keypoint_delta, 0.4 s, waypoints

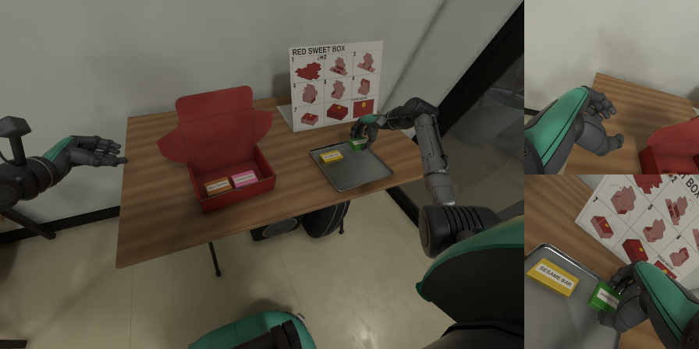R 376 483 562, 0 100 1, -34 -1 94, 39, tips 16 17 124, 21 71 125, 3 71 125, -13 71 122, -27 68 109. L -325 372 351, 62 59 51, 65 -2 -76, 36, tips 15 -21 124, 21 -72 125, 4 -72 125, -12 -73 122, -28 -75 109. Base. Head -20 41. Camera 1245, 4 77 63, 100 -6 0

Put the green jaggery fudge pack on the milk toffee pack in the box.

R358467431497499514503499485t500515497i500493499m500495499r500498499l500500500 L500500499503501497497501504t500499500i500500500m500500500l500500500 B500500500
